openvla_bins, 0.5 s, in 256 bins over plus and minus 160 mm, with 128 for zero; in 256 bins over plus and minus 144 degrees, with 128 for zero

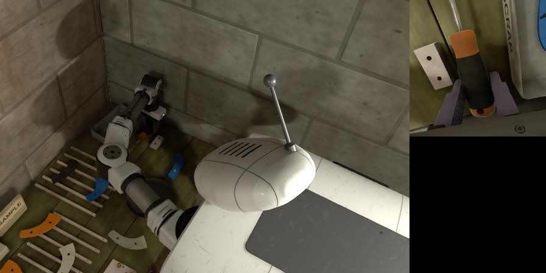R -212 -36 1595, -10 64 76, -85 -45 27, 33. Base. Camera 1237, 9 -65 -76

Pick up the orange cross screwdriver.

120 101 100 143 118 110 73 128 128 128
